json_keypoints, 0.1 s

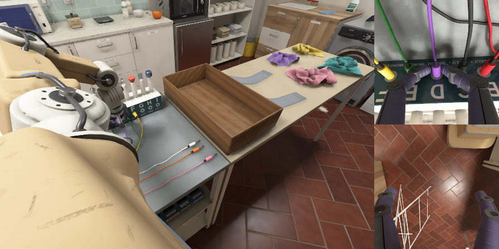R 365 -367 252, 0 0 -100, 0 100 0, 126, tips 0 -74 146, 0 74 147. L 138 728 45, 1 45 -89, -100 3 1, 15, tips 0 15 145, 0 -17 146. Base. Head 55 44. Camera 64 69 590, 41 59 -70, 82 -57 0
{"right": {"points": [365.2, -367.1, 372.1, 364.9, -440.2, 252.1, 365.0, -294.1, 252.0], "thumb": [0.0, -74.4, 146.1], "index": [0.0, 73.6, 146.7]}, "left": {"points": [137.5, 673.3, 152.4, 120.6, 728.1, 45.5, 156.0, 727.1, 45.3], "thumb": [0.0, 15.1, 145.4], "index": [0.0, -16.8, 146.3]}, "base": [0.0, 0.0, 0.000], "head": [0.961, 0.767]}

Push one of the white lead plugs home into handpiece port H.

{"right": {"points": [365.2, -367.0, 372.0, 365.0, -440.1, 252.1, 365.0, -294.0, 252.0]}, "left": {"points": [138.4, 670.7, 165.5, 117.9, 725.6, 58.6, 160.6, 724.5, 58.4], "thumb": [0.0, 19.8, 145.3], "index": [0.0, -19.3, 146.3]}, "base": [0.3, 0.0, 0.000], "head": [0.959, 0.767]}
